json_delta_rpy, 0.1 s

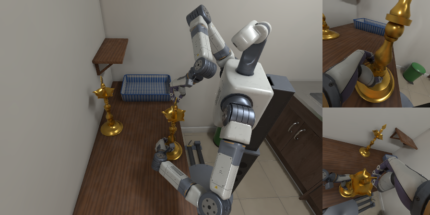R 337 98 1210, 0 0 -100, 95 -30 0, 0, tips 16 35 122, 23 48 124, 7 49 126, -10 43 56, -22 42 51. L 336 103 850, -48 -60 -64, -73 68 -10, 40, tips 14 -21 124, 24 -79 125, 6 -73 126, -10 -43 56, -22 -42 51. Base. Camera 261 772 1721, 16 -75 -64, -97 -24 4

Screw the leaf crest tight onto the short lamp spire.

{"right": {"position": {"x": 0.3, "y": 0.2, "z": -0.4}, "rotation": {"roll": -0.1, "pitch": -0.1, "yaw": -0.3}}, "left": {"grip": 0.27}}
